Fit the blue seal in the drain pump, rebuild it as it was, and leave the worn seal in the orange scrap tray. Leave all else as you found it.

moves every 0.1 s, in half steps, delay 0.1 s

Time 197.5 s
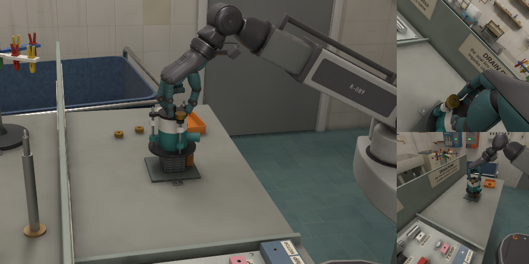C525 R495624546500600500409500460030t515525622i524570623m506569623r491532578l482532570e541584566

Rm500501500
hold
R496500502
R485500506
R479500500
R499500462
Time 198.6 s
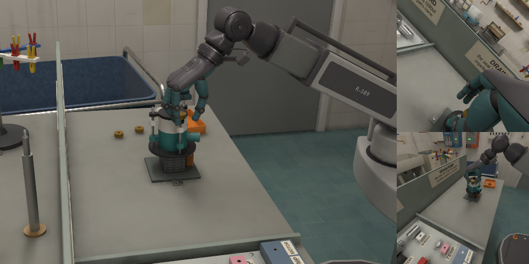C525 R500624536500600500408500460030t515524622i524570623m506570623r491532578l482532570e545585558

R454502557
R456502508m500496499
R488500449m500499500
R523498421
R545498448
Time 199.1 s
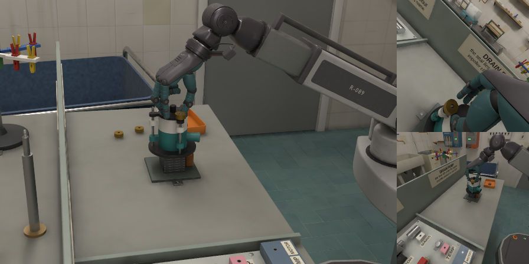C525 R493624542500600500409500460031t512524622i524570623m506570623r491532578l482532570e539584563

R540500498t504505499
R507502555
R473502583t501500500
R452502558
R456500508m500496499
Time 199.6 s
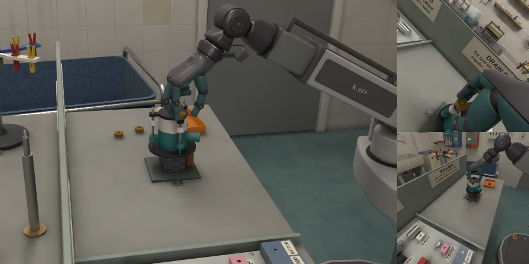C525 R498624544500600500409499459033t515526622i525575624m507573624r491532578l482532570e543585565

R488500449m500499500
R525500420
R545500448
R539500501t503505499
R507500555t500502500
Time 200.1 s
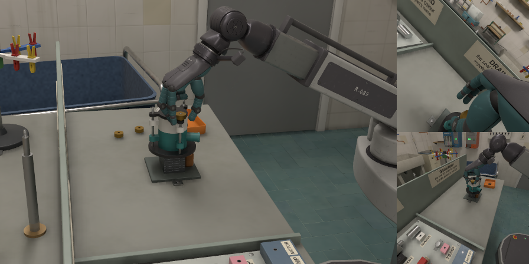C525 R498624536500600500408500460031t515524622i524570623m506570623r491532578l482532570e543584557

R472500582
R452500558
R455500509
R488500449
R525500420
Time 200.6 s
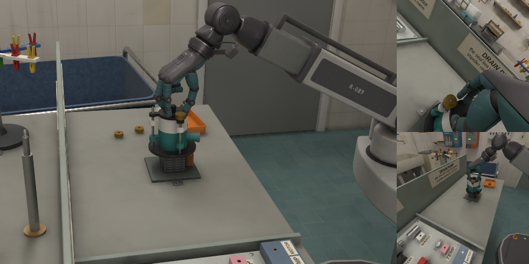C525 R493624546500600500409500460030t515525622i524570623m506570623r491532578l482532570e539584566

R545500448
R540500498t505505499
R507500555t501501499
R473502583
R452502558
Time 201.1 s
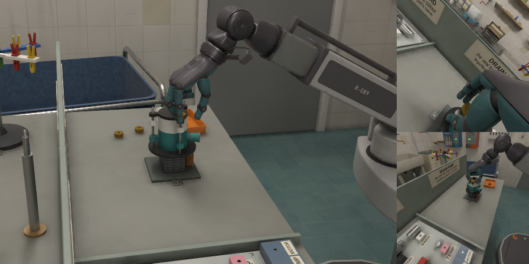C525 R500624540499600500409499459031t515526622i524570623m507574624r491532578l482532570e545585561

R456500508
R488500449
R523500421
R530500451
R516500500t504505500
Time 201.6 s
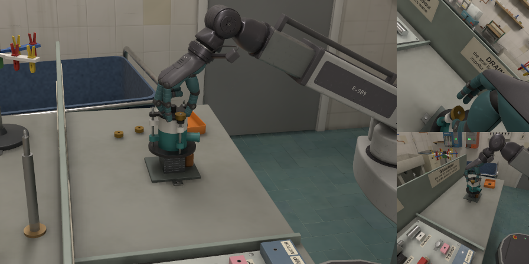C525 R496624538500600500409500460034t511521622i524570623m506570623r491532578l482532570e541584559

R494500544
R479500562
R481500545
hold
hold
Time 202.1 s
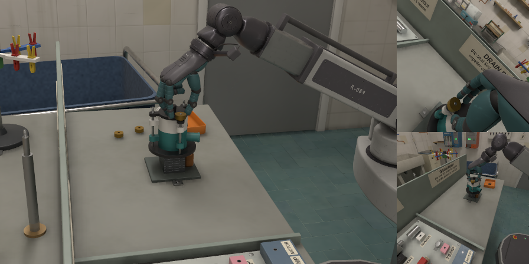C525 R495624545500600500408500460029t515525622i524570623m506570623r491532578l482532570e540584565

hold
R499484503t500499500i500501500m500501500
R497468504500502500500t500496500i500504500m500504500
R493462513500506500500
R487466526500508500500
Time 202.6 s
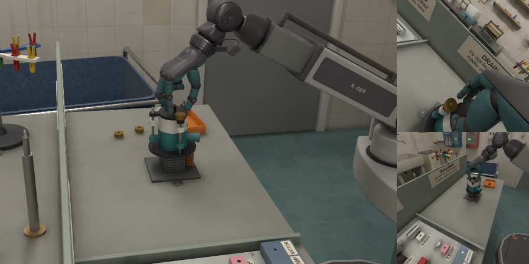C525 R495620545500600500408500460031t515525622i524571623m506571623r491532578l482532570e540581565

R477484545500510500500t500498500
R470504562500512500500
R464522577500514500500
R460536586500516500500
R460544586500518500500
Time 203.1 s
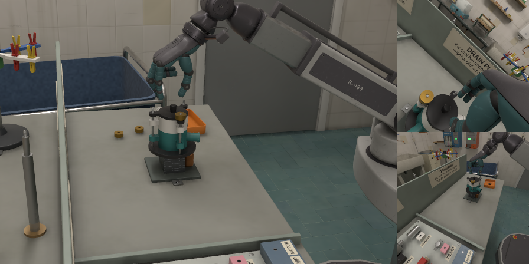C525 R489618558500600500405500470038t515521622i524574623m506574623r491532578l482532570e536579574

R461550583502518499500
R460554581502518499500
R461558578500518500500
R464558577501518502500
R464560577501516502500
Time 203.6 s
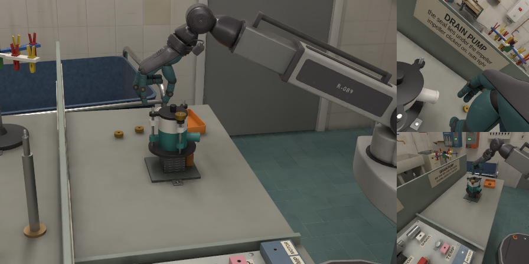C525 R478632580501600499401501486038t515521622i524574623m506574623r491532578l482532570e528591589

R465562574501516502500
R466564571502518499500
R469564565502518499500
R473560556501514502500
R482550537501510502500
